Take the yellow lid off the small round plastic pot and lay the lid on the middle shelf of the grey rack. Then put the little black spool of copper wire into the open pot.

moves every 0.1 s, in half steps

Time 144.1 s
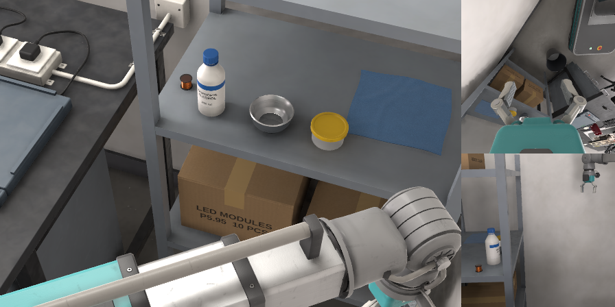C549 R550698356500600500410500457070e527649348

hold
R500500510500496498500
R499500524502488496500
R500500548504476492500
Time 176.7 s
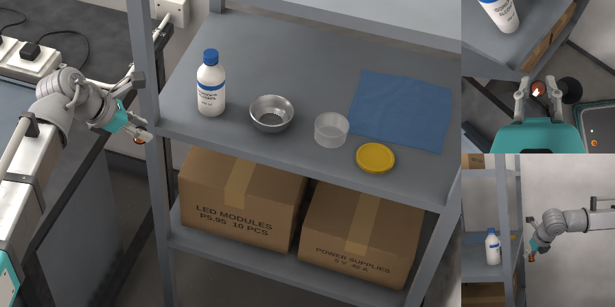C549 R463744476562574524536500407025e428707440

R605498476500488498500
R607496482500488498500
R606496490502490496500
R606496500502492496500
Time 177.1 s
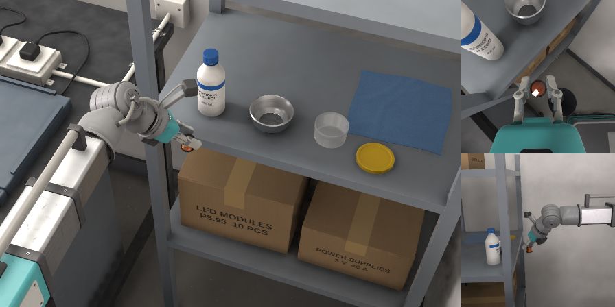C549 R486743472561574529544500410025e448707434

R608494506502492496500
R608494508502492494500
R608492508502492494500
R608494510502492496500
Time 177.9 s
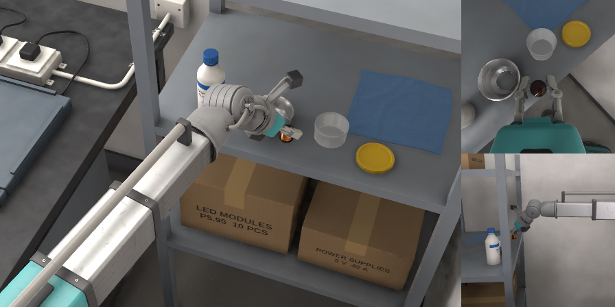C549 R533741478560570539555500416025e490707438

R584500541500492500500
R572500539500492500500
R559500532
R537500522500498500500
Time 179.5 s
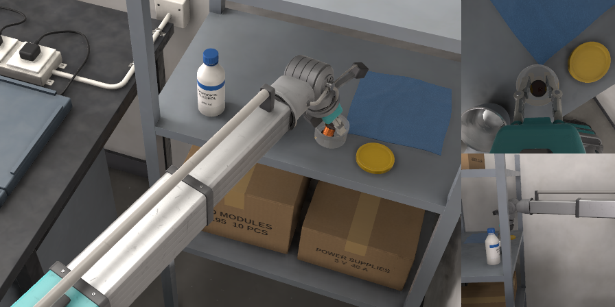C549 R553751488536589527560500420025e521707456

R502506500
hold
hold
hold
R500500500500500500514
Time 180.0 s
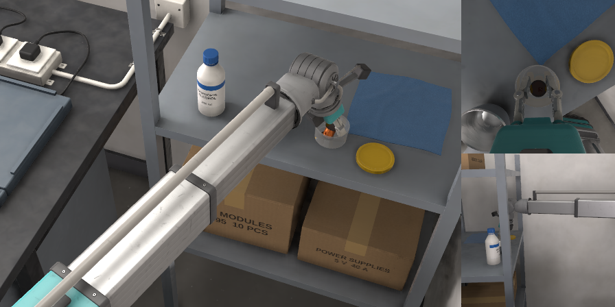C549 R553752488533591524560500420025e522707457

R500500500500500500505
hold
hold
hold
hold
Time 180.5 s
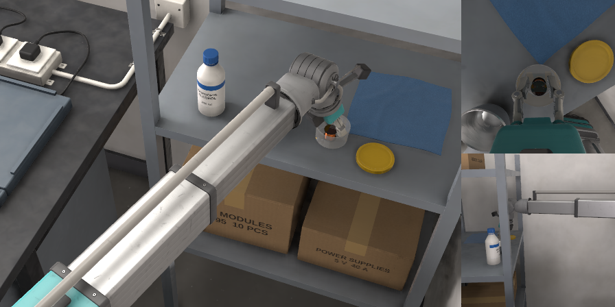C549 R553752488532592524560500420030e522707458

R500496500504500496500
R500490500508500490500
R498482500513500483500
R498476500517500477500
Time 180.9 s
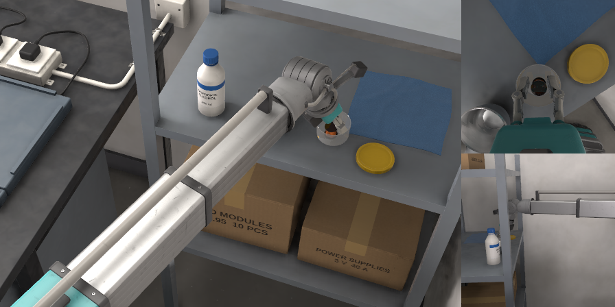C549 R553749488541586530560500420030e519707455

R500472498517500475500
R500470498517500477500
R500474500515500481500
R498480500511500486500
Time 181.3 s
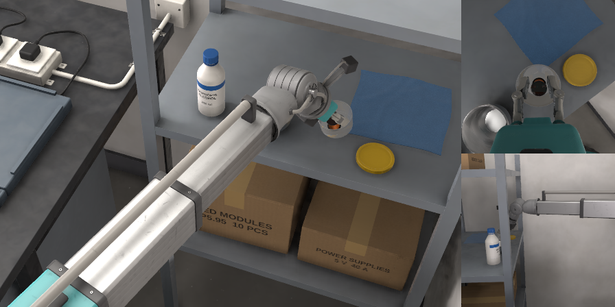C549 R553744488554575540560500420030e513707450

hold
R500496500502500498500
hold
hold
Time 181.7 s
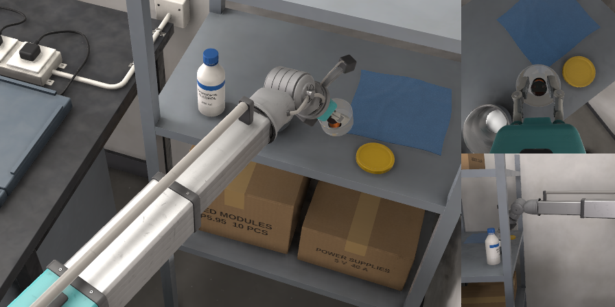C549 R553743488555573541560500420030e512707449

R500508500496500506500
R500518500490500512500
R500526502485500519500
R500530502481500525500
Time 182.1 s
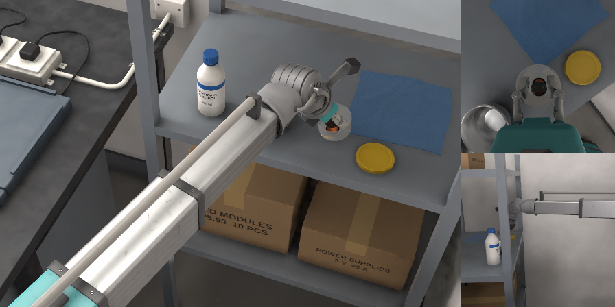C549 R553747488546582534560500420030e515707452

R500528500481500525500
R500522500485500521500
R500516498487500517500
R500510498492500512500
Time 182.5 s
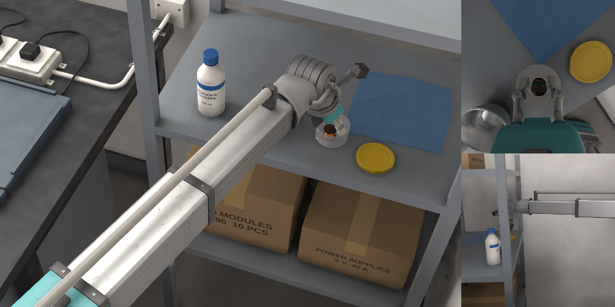C549 R553751488535590526560500420030e521707457

R500504500
hold
hold
R500500500500500500491
hold
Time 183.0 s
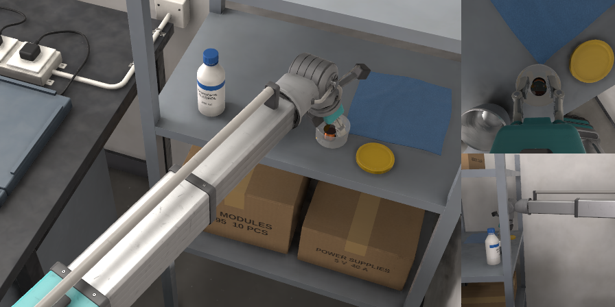C549 R553752488533591524560500420029e522707457

hold
hold
hold
hold
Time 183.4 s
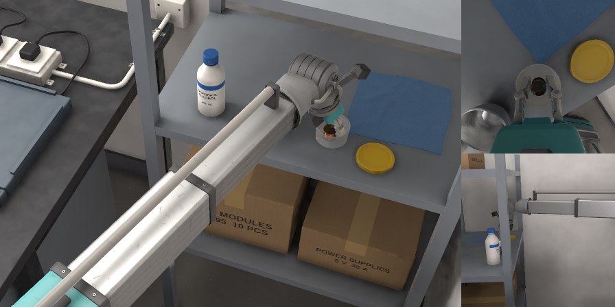C549 R553752488532591524560500420024e522707457

R500498500500500500515
R500498500502500498500
R500498500502500496500
R500498500500500498490
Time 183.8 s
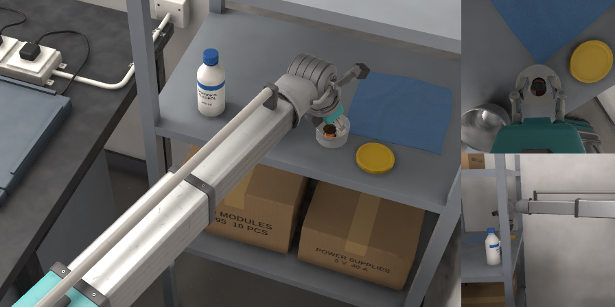C549 R553752488534591525560500420034e522707457

R500498500500500500490
hold
R500500500
hold
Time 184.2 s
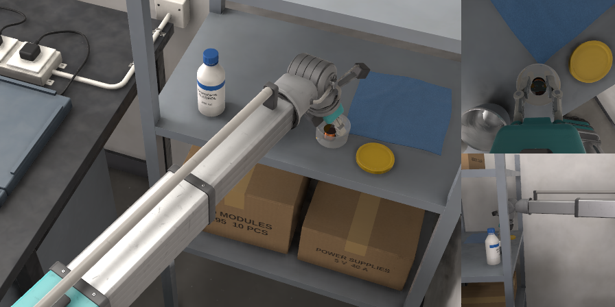C549 R553752488534591525560500420026e522707457

R500500500500500500497
hold
hold
R500500500500500500504
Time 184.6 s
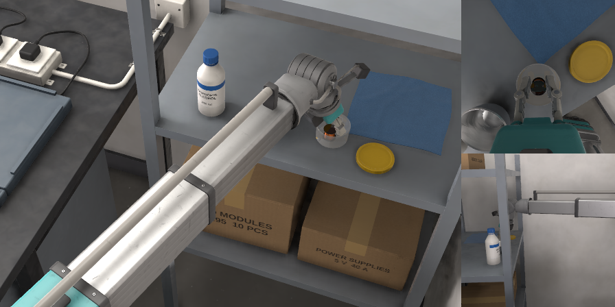C549 R553752488534591525560500420024e522707457

hold
hold
hold
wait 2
R500496500502500496500
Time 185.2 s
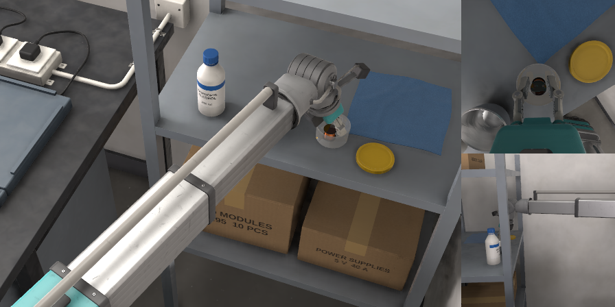C549 R553752488534591525560500420029e522707457

R500492500506500490500
R500484500513500485500
R500478500515500481500
R500474498517500477500
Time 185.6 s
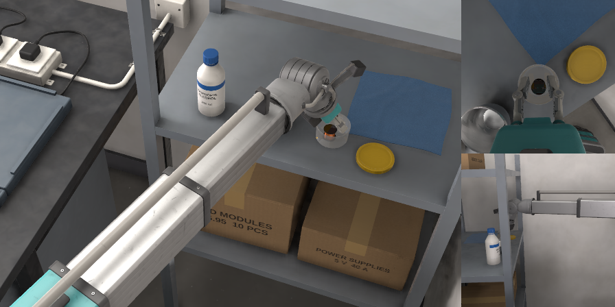C549 R553749488541586531560500420029e517707454

R500472500517500477500
R498478500513500483500
R498486500508500488500
R500492500
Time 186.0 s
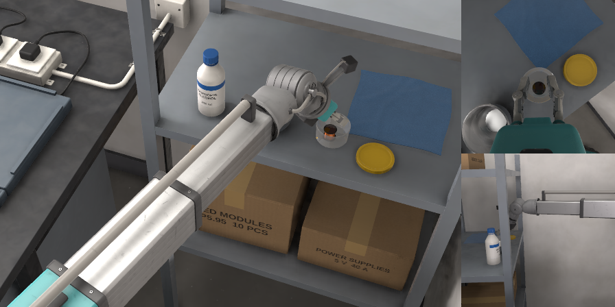C549 R553744488553575539560500420029e512707450

R500496500502500498500
hold
hold
R486498491500500500540
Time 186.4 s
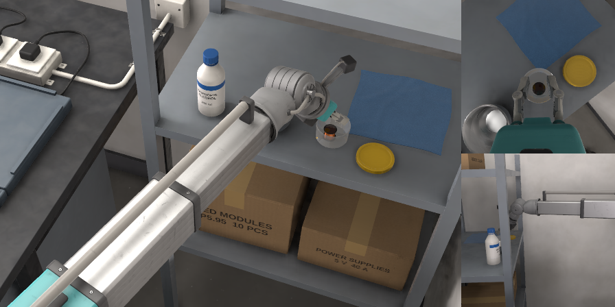C549 R553744488554574540560500420029e512708449

R471494479502500498540
R450488462504500494540
R432486447506500492537
R422486441508500490500
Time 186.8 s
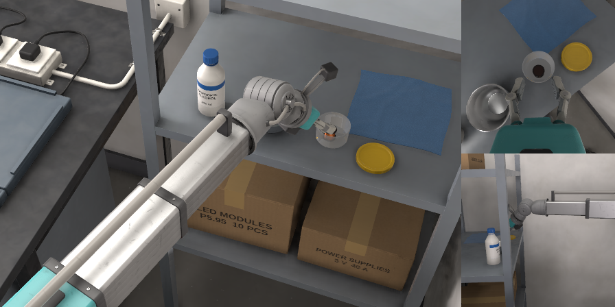C549 R543742481557571542560500420048e501707440

R426486443506500490500
R442490458504500492500
R463492474
R484496489502500498500
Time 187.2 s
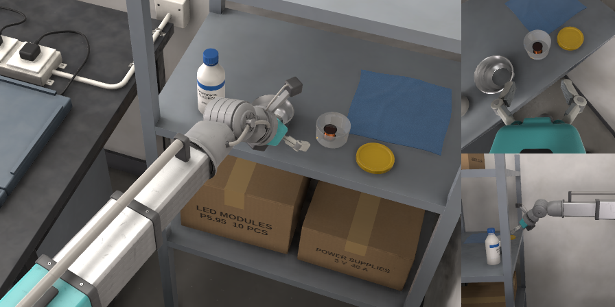C549 R530739471561566545560500420070e487707429

hold
hold
hold
hold
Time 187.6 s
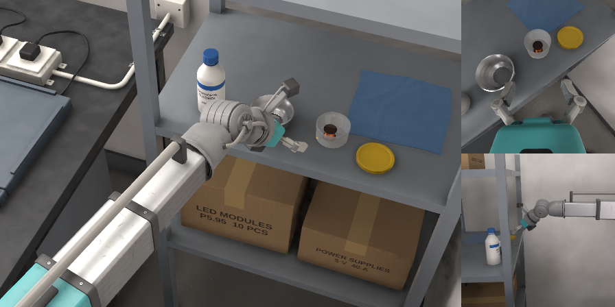C549 R530739471561565545560500420070e486707429

hold
hold
hold
hold
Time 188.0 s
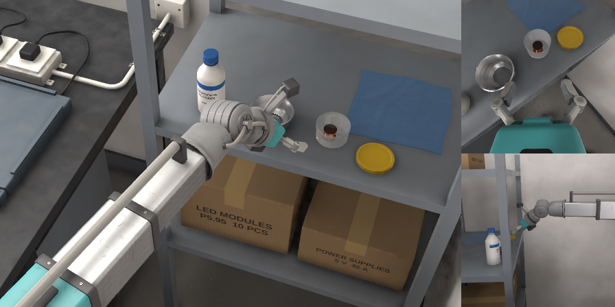C549 R530739471561565545560500420070e486707429

hold
hold
hold
hold
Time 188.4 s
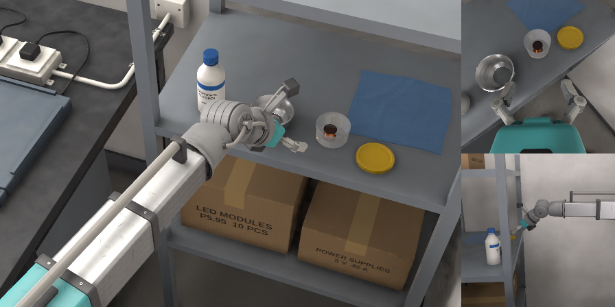C549 R530739471561565545560500420070e486707429

done
